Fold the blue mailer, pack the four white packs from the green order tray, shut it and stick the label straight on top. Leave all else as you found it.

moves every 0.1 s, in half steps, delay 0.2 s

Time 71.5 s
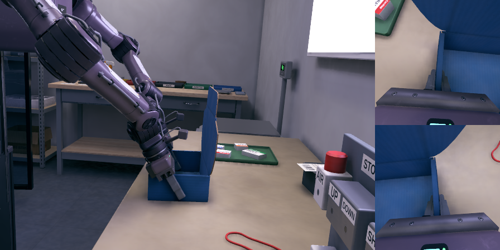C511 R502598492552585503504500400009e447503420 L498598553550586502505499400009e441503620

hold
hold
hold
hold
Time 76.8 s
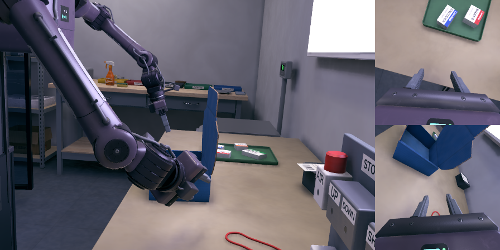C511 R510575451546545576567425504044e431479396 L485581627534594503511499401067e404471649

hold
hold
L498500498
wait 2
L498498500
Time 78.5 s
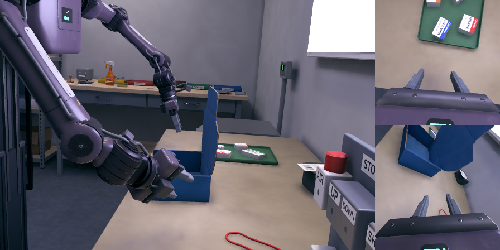C511 R499575452556545569567426494044e413479409 L499581629534594499497500400067e422471663

B500556439
B500553442
B500547448
B500539456
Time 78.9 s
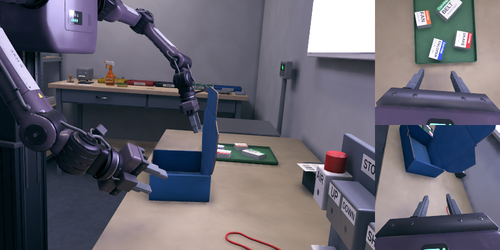C511 R485575456568545557564426481044e392480430 L518581630533594492478499402067e450471677

B499531466
B499521477
B499510489
hold
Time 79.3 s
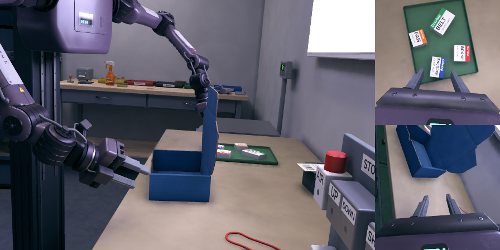C511 R475575461576545547561426473044e380480447 L533582628532594487465499406067e472471684

hold
hold
hold
hold
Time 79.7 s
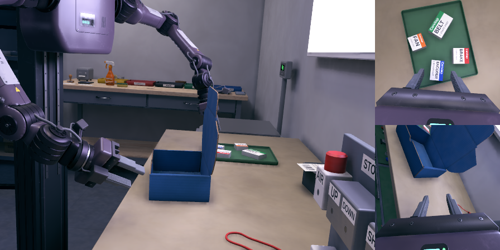C511 R473575461577545546560426471044e378480450 L534581627532594487463499407067e474471685

L501522502
L499544498500502500500
L499556494
L500556496
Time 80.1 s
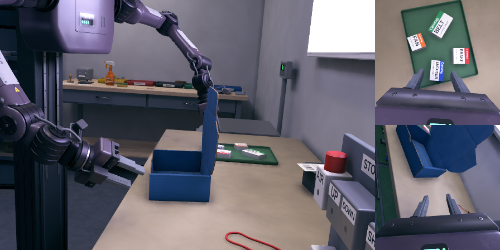C511 R474575461577545546561426472044e378480450 L534583627532594487463499407067e475472685

L499548498
L497536499502500499460
L496522500502500499460
L498510501500500500460
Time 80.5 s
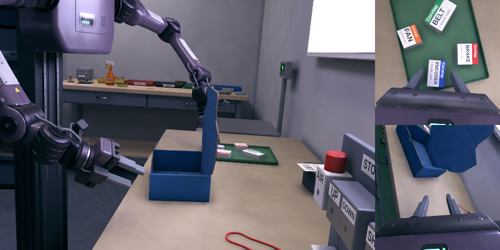C511 R474575461577545546561426471044e378480450 L535595626531594487462499407067e478480681

L498502501500500500460
L498500501500500500460
L498498501499500498490
L498498501499500498490
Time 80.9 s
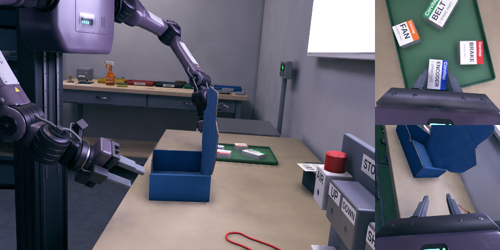C511 R474575461577545546560426472044e378479450 L535599626531594487462500408044e478482680

L498500501500500500490
hold
hold
hold
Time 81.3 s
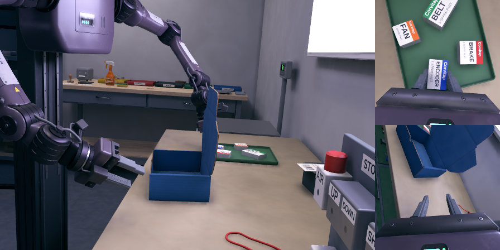C511 R474575461577545546561426471044e378480450 L535599626532594487462500408044e478482680

hold
L498468501
L494436496
L474424481498496495500
L449432464495492489500
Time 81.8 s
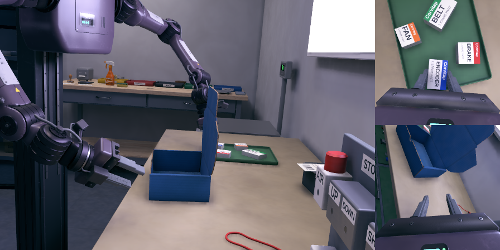C511 R474575461577545546561426472044e378480450 L535594626532594487462500407044e478480681

L429456449495490485500
L421478437494490483500
L422490430494488483500
L430488422495488485500
